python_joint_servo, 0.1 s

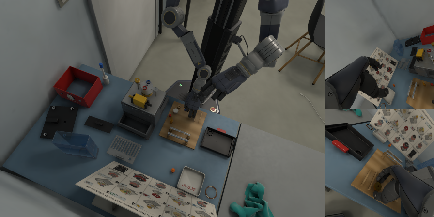R joints -41 33 -65 33 -10 -45 91, 349 186 28, 0 0 -100, 94 34 0, 34, tips 14 23 125, 24 71 126, 7 71 125, -10 40 66, -21 39 60. L joints 74 24 -52 119 46 -83 -20, 457 271 413, 25 -9 -97, -91 33 -26, 64, tips 15 -7 125, 24 -86 126, 7 -86 126, -10 -41 66, -21 -39 59. Torso joints 810. Base. Camera 898 404 1068, -38 -30 -88, -67 74 4
right.servo_j([-0.722, 0.576, -1.138, 0.585, -0.179, -0.781, 1.586])
right.gripper.move(0.034)
right.move_thumb(0.014, 0.023, 0.125)
right.move_index(0.024, 0.071, 0.126)
right.move_middle(0.007, 0.071, 0.125)
right.move_ring(-0.010, 0.040, 0.066)
right.move_little(-0.021, 0.039, 0.060)
left.servo_j([1.290, 0.416, -0.901, 2.083, 0.811, -1.455, -0.355])
left.gripper.move(0.064)
left.move_thumb(0.015, -0.007, 0.125)
left.move_index(0.024, -0.086, 0.126)
left.move_middle(0.007, -0.086, 0.126)
left.move_ring(-0.010, -0.041, 0.066)
left.move_little(-0.021, -0.039, 0.059)
torso.move(0.810)
base.move(0.000, 0.000, 0.000)

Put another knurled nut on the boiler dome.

right.servo_j([-0.725, 0.577, -1.138, 0.579, -0.181, -0.776, 1.590])
right.move_thumb(0.015, 0.023, 0.125)
right.move_index(0.024, 0.072, 0.126)
left.move_middle(0.007, -0.087, 0.126)
left.move_ring(-0.010, -0.040, 0.065)
